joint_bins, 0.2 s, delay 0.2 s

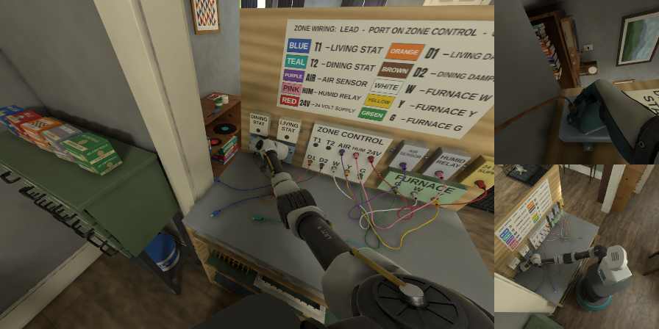R joints 51 18 46 39 -35 -77, 751 -413 925, 59 -39 -71, 73 63 26, 8, tips 19 30 124, 18 62 126, 7 44 64, -10 42 56, -22 42 51. Torso joints 363. Base. Head -25 39. Camera 84 -40 1473, 69 -32 -65, -42 -91 1

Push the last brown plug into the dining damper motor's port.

128 128 128 128 128 128 55 126 129 129 127 125 129 127 128 132 128 128 131 128 126 132 128 128 128 128 128 128
